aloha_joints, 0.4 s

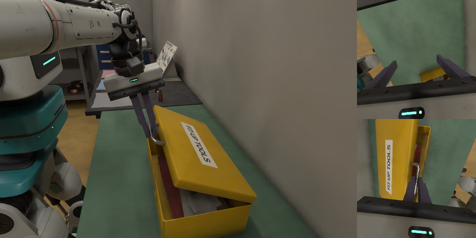R joints 123 53 -110 122 99 -80 -26, 427 -211 228, 23 1 -97, -97 -4 -23, 10. L joints 123 44 -105 120 104 -83 -23, 409 166 242, 18 0 -98, 98 -10 18, 128. Torso joints 363. Base. Camera 398 -687 511, 19 87 -46, 98 -20 3
[2.142, 0.775, -1.840, 2.094, 1.817, -1.444, -0.409, 1.00, 2.150, 0.923, -1.918, 2.125, 1.719, -1.397, -0.457, 0.08, 0.363, 0.000, 0.000, 0.000]

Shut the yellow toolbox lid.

[2.141, 0.775, -1.841, 2.092, 1.817, -1.444, -0.410, 1.00, 2.141, 0.922, -1.922, 2.128, 1.716, -1.394, -0.446, 0.00, 0.363, 0.000, 0.000, 0.000]
